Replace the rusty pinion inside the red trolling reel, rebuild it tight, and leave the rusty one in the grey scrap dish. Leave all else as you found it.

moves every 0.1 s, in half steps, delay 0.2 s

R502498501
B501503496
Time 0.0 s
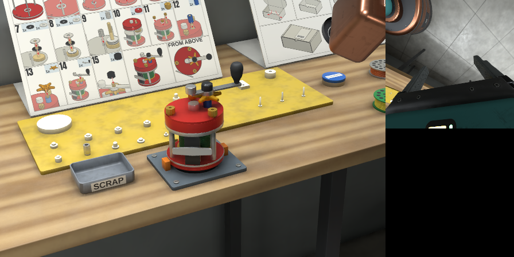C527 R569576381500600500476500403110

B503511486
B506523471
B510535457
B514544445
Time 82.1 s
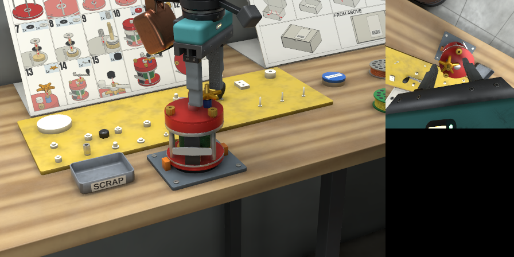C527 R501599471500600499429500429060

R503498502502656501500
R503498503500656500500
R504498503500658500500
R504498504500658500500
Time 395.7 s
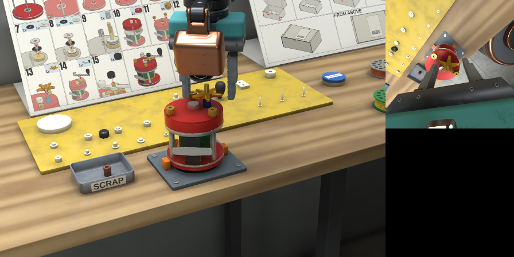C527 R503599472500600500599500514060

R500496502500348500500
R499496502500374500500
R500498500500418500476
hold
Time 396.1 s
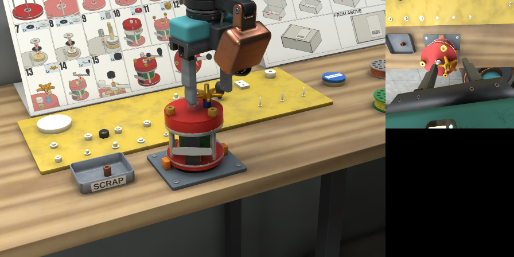C527 R503599472500600500562500578060

R503498500
R503498501500496500500
hold
R503498501500528500500
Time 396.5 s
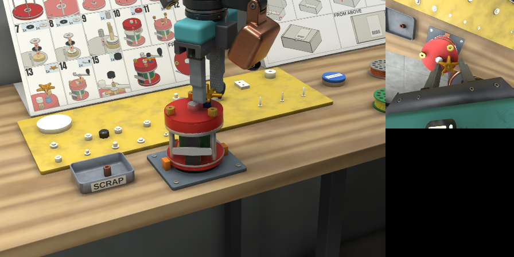C527 R502599472500600500554500584042

R504498500500574500500
R503498498500616500500
R505498496500638500500
R504498498500646500500
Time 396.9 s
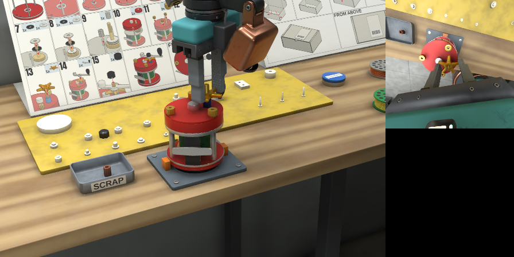C527 R503599472500600500575500566042

R504498498500648500500
R503498497500650500500
R503498496500650500500
R502498498500650500500
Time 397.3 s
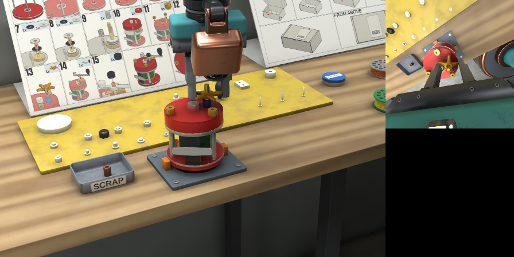C527 R503599472500600500600500494041

R501498498500650500500
R502498499500650500500
R502498499500650500500
R501498498500650500500
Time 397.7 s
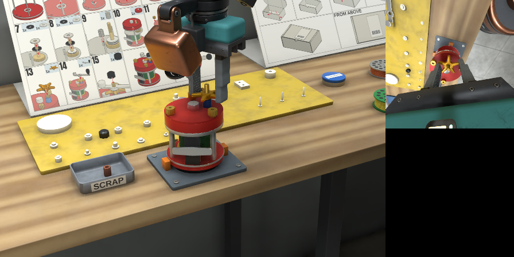C527 R502599471500600500566500424041

R501498498500650500500
R502498501500650500500
R502498500500652500500
R502498502500654500500
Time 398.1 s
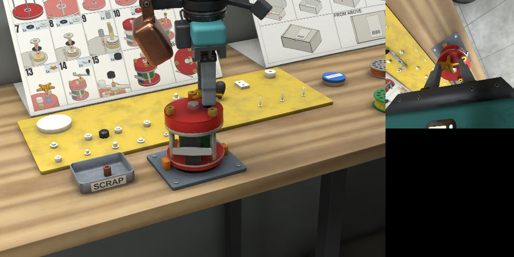C527 R502599471500600500492500400041

R502498501500656500500
R504498503500658500500
R504498502500658500500
R503498502500658500500
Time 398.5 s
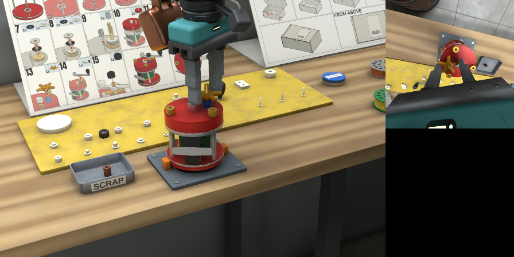C527 R501599472500600500415500447041

R504498502500658500500
R506498501500658500500
R506498502500658502500
R506498501500650502500
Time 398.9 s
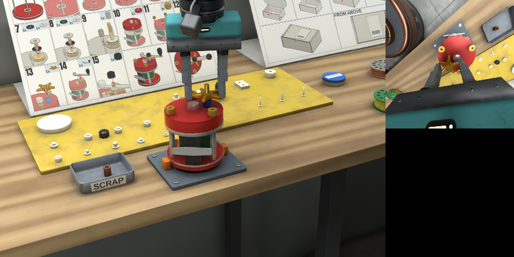C527 R501599472500600500402500518041

R504498500500610500500
R504498499500566500500
hold
hold
